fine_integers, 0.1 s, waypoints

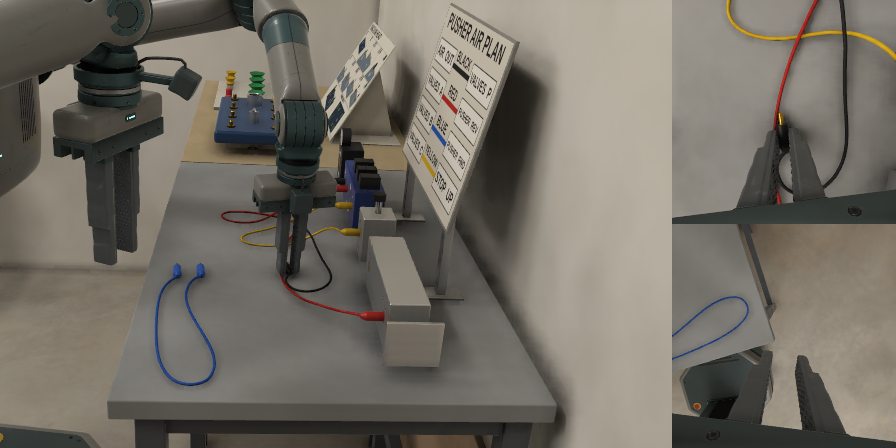R 439 -435 227, 0 0 -100, -29 -96 0, 28. L 590 -5 19, -5 11 -99, 91 42 1, 13. Base. Camera 711 -1226 604, -3 92 -38, 100 7 7
43922,-43542,22750,31059,-4643,23,2770,59024,-523,1882,-16343,-25629,-1100,1257,0,0,0

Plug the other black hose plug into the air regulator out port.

43896,-43532,22777,31060,-4643,30,2770,58670,5341,8709,-19154,-23787,-1178,0,0,7,3
